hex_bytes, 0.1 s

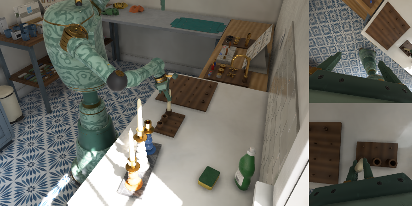R 89 813 1178, 37 93 -5, -14 0 -99, 16. L 56 452 1710, 1 100 0, 2 0 -100, 110. Base. Camera 945, 0 59 81, 100 -1 0

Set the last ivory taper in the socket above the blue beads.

83A80677B800800800E48800800800800800800000800800800
